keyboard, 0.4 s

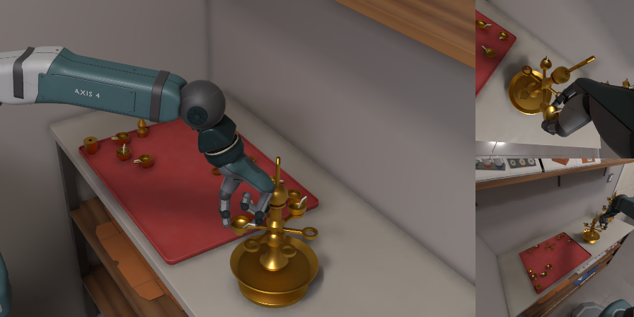R 6 741 927, -22 96 -15, 96 24 12, 18, tips 15 25 124, 15 70 125, 7 45 63. Base. Camera 930, 0 55 83, 100 0 0

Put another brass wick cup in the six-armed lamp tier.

> d86 f5 i1 e1 x15
